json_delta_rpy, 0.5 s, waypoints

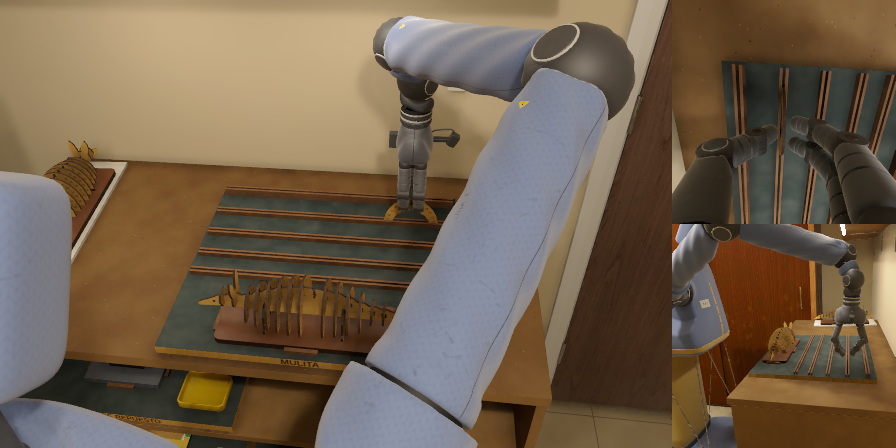R 892 -283 89, -6 0 -100, -100 1 6, 14, tips 0 -19 176, 15 17 178, -15 17 178. Base. Camera -147 -307 905, 75 14 -65, 14 -99 -4

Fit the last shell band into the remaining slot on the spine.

{"arm": {"position": {"x": 0.2, "y": -0.7, "z": 1.3}, "grip": 0.00, "thumb": {"thumb_x": 0.0, "thumb_y": 7.8, "thumb_z": 0.0}, "index": {"index_x": 0.0, "index_y": -9.1, "index_z": 0.1}, "middle": {"middle_x": 0.0, "middle_y": -10.6, "middle_z": 0.1}}, "base": {"forward": -0.1, "left": 0.0, "turn_left": 0.0}}
